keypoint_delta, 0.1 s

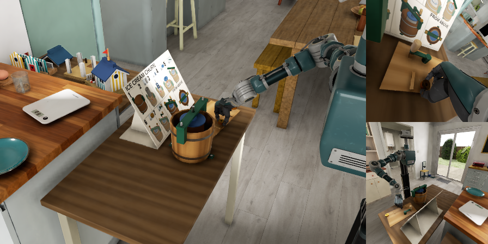R 183 869 1282, 0 100 0, -57 0 82, 12, tips 16 28 124, 15 67 125, 6 43 68, -9 40 60, -21 39 54. Base. Camera 890, 1 56 83, 100 -2 0

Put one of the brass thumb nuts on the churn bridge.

R499488500494500510507500491t501515496i502486496m500500497r500500499l500501498 B500500500
